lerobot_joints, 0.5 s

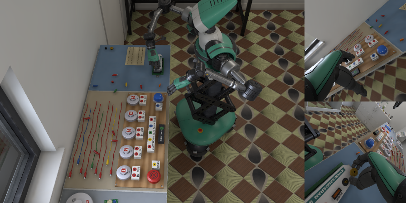R joints 108 51 -103 114 116 -52 -40, 412 -52 68, 0 -1 -100, -6 100 -1, 26, tips 15 27 124, 24 68 125, 6 69 125, -10 42 56, -22 42 51. L joints 101 110 -61 128 105 -78 7, 358 375 245, 0 0 -100, -97 26 0, 96, tips 15 12 123, 21 -106 124, 4 -106 125, -13 -107 122, -28 -104 102. Torso joints 220. Base. Camera 708 1504 1563, -10 -63 -77, -98 20 -4
{"right_j1.pos": 107.7, "right_j2.pos": 50.8, "right_j3.pos": -103.5, "right_j4.pos": 114.4, "right_j5.pos": 115.5, "right_j6.pos": -51.7, "right_j7.pos": -40.2, "right_grip.pos": 27, "right_thumb_x.pos": 14.7, "right_thumb_y.pos": 27.2, "right_thumb_z.pos": 123.8, "right_index_x.pos": 23.9, "right_index_y.pos": 67.9, "right_index_z.pos": 125.0, "right_middle_x.pos": 5.9, "right_middle_y.pos": 69.1, "right_middle_z.pos": 125.0, "right_ring_x.pos": -10.2, "right_ring_y.pos": 41.7, "right_ring_z.pos": 56.4, "right_little_x.pos": -21.9, "right_little_y.pos": 41.8, "right_little_z.pos": 50.9, "left_j1.pos": 101.3, "left_j2.pos": 109.8, "left_j3.pos": -61.2, "left_j4.pos": 128.5, "left_j5.pos": 104.9, "left_j6.pos": -77.6, "left_j7.pos": 7.4, "left_grip.pos": 100, "left_thumb_x.pos": 15.1, "left_thumb_y.pos": 12.0, "left_thumb_z.pos": 123.1, "left_index_x.pos": 21.1, "left_index_y.pos": -105.7, "left_index_z.pos": 124.2, "left_middle_x.pos": 4.0, "left_middle_y.pos": -106.2, "left_middle_z.pos": 125.3, "left_ring_x.pos": -12.5, "left_ring_y.pos": -106.9, "left_ring_z.pos": 121.5, "left_little_x.pos": -28.1, "left_little_y.pos": -104.4, "left_little_z.pos": 102.2, "t1.pos": 220.1, "forward.pos": 0.0, "left.pos": 0.0, "turn_left.pos": 0.0}

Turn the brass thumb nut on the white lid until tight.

{"right_j1.pos": 101.1, "right_j2.pos": 30.4, "right_j3.pos": -96.7, "right_j4.pos": 89.8, "right_j5.pos": 128.4, "right_j6.pos": -90.5, "right_j7.pos": -99.1, "right_grip.pos": 31, "right_thumb_x.pos": 14.7, "right_thumb_y.pos": 25.2, "right_thumb_z.pos": 123.8, "right_index_x.pos": 23.9, "right_index_y.pos": 68.9, "right_index_z.pos": 125.0, "right_middle_x.pos": 5.9, "right_middle_y.pos": 68.7, "right_middle_z.pos": 125.2, "right_ring_x.pos": -10.1, "right_ring_y.pos": 40.5, "right_ring_z.pos": 64.1, "right_little_x.pos": -21.1, "right_little_y.pos": 39.7, "right_little_z.pos": 57.3, "left_j1.pos": 101.2, "left_j2.pos": 109.8, "left_j3.pos": -61.3, "left_j4.pos": 128.5, "left_j5.pos": 104.8, "left_j6.pos": -77.6, "left_j7.pos": 7.4, "left_grip.pos": 100, "left_thumb_x.pos": 15.1, "left_thumb_y.pos": 12.0, "left_thumb_z.pos": 123.1, "left_index_x.pos": 21.1, "left_index_y.pos": -105.7, "left_index_z.pos": 124.2, "left_middle_x.pos": 4.0, "left_middle_y.pos": -106.2, "left_middle_z.pos": 125.3, "left_ring_x.pos": -12.5, "left_ring_y.pos": -106.9, "left_ring_z.pos": 121.5, "left_little_x.pos": -28.1, "left_little_y.pos": -104.4, "left_little_z.pos": 102.2, "t1.pos": 220.8, "forward.pos": 0.0, "left.pos": 0.0, "turn_left.pos": 0.0}
